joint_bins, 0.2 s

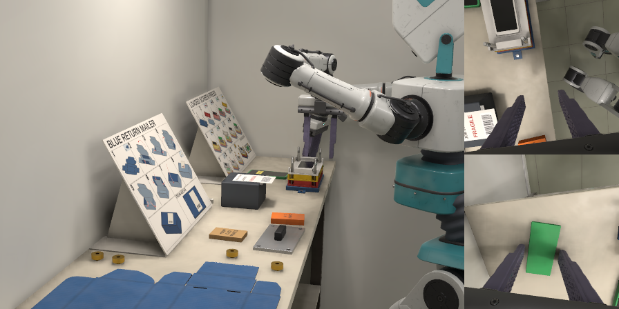R joints 90 15 -96 49 -89 75 14, 662 -137 17, 18 7 -98, -34 94 0, 60. L joints 126 46 -107 123 116 -85 18, 350 170 148, 0 0 -100, -82 -58 0, 59. Torso joints 269. Base. Camera -861 1591 561, 73 -65 -22, -66 -75 1

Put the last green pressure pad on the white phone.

127 128 128 127 128 127 128 120 128 128 128 128 128 128 128 118 128 128 128 128
